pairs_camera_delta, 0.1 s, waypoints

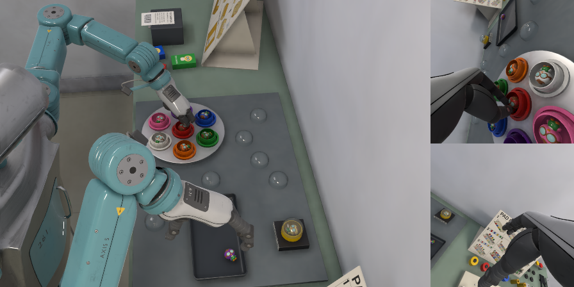R -12 146 759, 0 66 75, 100 5 -5, 96, tips 15 -12 123, 21 106 124, 4 106 125. L -88 -62 1381, 22 48 85, -69 -54 48, 0, tips 15 -37 123, 16 -55 125, 6 -44 73. Base. Camera 1896, 0 -66 -75

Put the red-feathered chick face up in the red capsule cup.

R: position x=-1 y=-1 z=+0 rotation rx=-0.2 ry=-0.1 rz=+0.1 | L: position x=-3 y=+3 z=-1 rotation rx=+0.5 ry=+0.0 rz=+0.0 thumb thumb_x=+0 thumb_y=-1 thumb_z=+0 index index_x=+0 index_y=+0 index_z=+0 middle middle_x=+0 middle_y=+0 middle_z=-1 | base forward=+0 left=+1 turn_left=+0.0
